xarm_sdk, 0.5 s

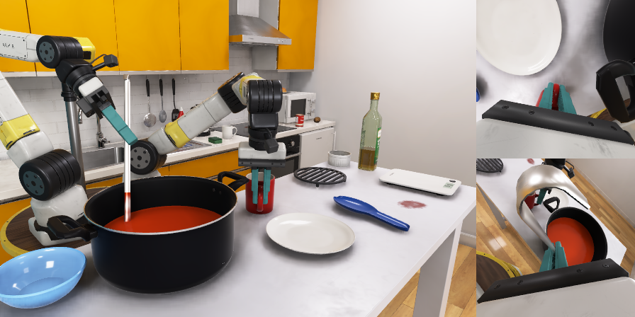R 416 -71 1240, 62 29 -73, 76 -48 45, 3. L 602 175 1080, -10 10 -99, -74 -67 1, 14. Camera 1145 -448 1408, -68 68 -26, 70 71 1
right.set_servo_cartesian([415.9, -71.4, 1240.3, 148.5, -30.8, 75.2])
right.set_gripper_position(21)
left.set_servo_cartesian([601.6, 174.5, 1080.2, 179.7, 8.0, -47.6])
left.set_gripper_position(107)

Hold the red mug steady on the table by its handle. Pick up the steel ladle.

right.set_servo_cartesian([445.2, -59.3, 1257.8, 155.7, -29.1, 72.4])
right.set_gripper_position(0)
left.set_servo_cartesian([601.5, 174.9, 1080.2, 179.7, 8.0, -47.7])
left.set_gripper_position(0)
